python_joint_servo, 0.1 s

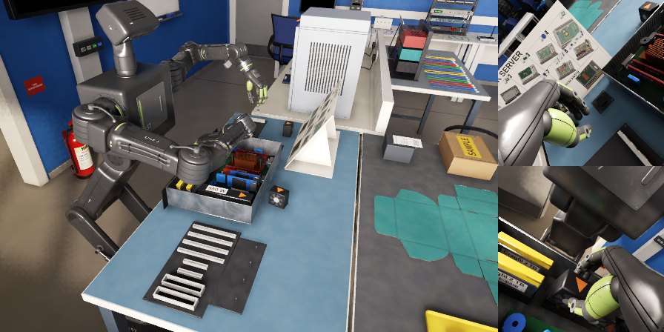R joints 77 3 -89 87 129 -99 -90, 252 43 82, -25 -10 -96, -97 1 25, 34, tips 14 21 124, 24 70 125, 6 70 125, -10 43 56, -22 42 51. L joints 89 105 -74 127 94 -65 8, 350 398 192, 1 0 -100, -96 26 -1, 13, tips 15 -33 125, 24 -61 125, 7 -61 125, -10 -40 66, -22 -39 60. Torso joints 419. Base. Camera 704 -882 745, -23 80 -56, 95 30 3
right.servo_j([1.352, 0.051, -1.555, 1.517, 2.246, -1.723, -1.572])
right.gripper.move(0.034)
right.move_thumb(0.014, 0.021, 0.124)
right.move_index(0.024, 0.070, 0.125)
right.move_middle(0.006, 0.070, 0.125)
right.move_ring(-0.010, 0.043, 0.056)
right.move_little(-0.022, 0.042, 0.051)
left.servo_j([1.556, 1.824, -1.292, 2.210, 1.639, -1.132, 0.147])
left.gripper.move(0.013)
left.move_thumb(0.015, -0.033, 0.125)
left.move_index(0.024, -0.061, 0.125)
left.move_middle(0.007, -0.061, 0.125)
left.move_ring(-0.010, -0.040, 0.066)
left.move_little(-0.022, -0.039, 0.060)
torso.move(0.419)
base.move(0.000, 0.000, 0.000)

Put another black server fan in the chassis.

right.servo_j([1.352, 0.039, -1.553, 1.495, 2.245, -1.731, -1.579])
right.gripper.move(0.019)
right.move_thumb(0.015, 0.038, 0.120)
right.move_index(0.023, 0.062, 0.124)
right.move_middle(0.006, 0.061, 0.122)
right.move_ring(-0.011, 0.043, 0.056)
right.move_little(-0.021, 0.041, 0.051)
left.move_thumb(0.014, -0.033, 0.125)
left.move_ring(-0.010, -0.041, 0.065)
left.move_little(-0.021, -0.039, 0.060)
